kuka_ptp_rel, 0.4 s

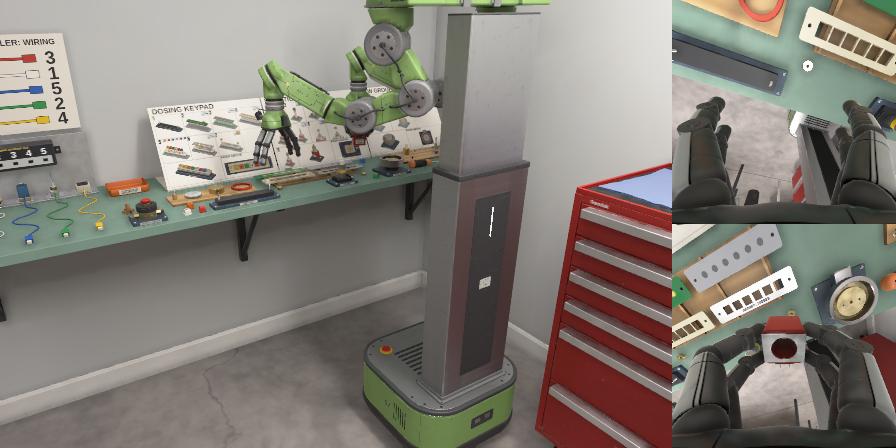R joints -40 -11 89 37 114 154 -93, 415 78 1012, 0 -1 -100, -39 -92 1, 39, tips 18 -27 146, 18 28 146, -18 28 146, -18 -28 146. L joints 40 -33 91 59 70 -160 137, 356 428 987, -1 0 -100, 29 -96 0, 126, tips 18 74 147, 18 -74 147, -18 -74 147, -18 74 147. Torso joints 747. Base. Camera -1140 1091 1407, 80 -47 -38, -51 -86 -1

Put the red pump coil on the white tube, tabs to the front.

R: PTP_REL {A1 -10.62, A2 10.35, A3 -8.46, A4 -4.01, A5 4.11, A6 -5.17, A7 -4.23}
R: GRIP(24.2)
L: PTP_REL {A1 -0.13, A2 -0.12, A3 0.10, A4 0.04, A5 -0.04, A6 -0.01, A7 0.12}
